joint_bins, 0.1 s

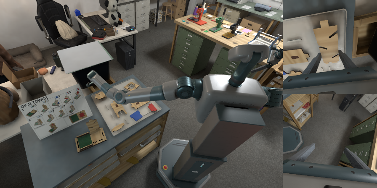R joints 49 67 -15 122 -87 98 -24, 529 -378 360, 39 33 -86, 88 -39 25, 128. L joints -5 64 39 49 -112 98 79, 322 857 50, 22 -25 -94, 76 65 1, 75. Torso joints 804. Base. Camera -572 422 1087, 66 8 -75, 14 -99 2

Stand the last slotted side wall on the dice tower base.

128 128 128 128 128 128 128 255 115 126 141 147 127 132 129 129 128 128 128 128
